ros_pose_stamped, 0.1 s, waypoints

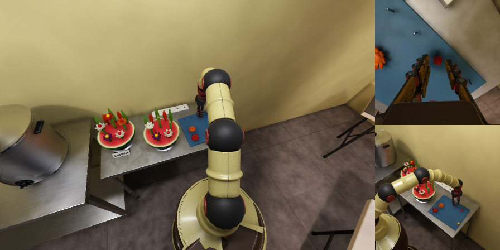R 614 -425 57, 0 0 -100, 51 -86 1, 34. Camera 38 141 983, 47 -36 -81, -60 -80 0
pose: {position: {x: 0.6141, y: -0.4249, z: 0.0571}, orientation: {x: 0.965, y: 0.263, z: 0.001, w: 0.003}}
gripper: {position: 0.0340}

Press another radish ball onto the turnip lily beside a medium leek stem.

pose: {position: {x: 0.6145, y: -0.4255, z: 0.0389}, orientation: {x: 0.965, y: 0.261, z: 0.002, w: 0.002}}
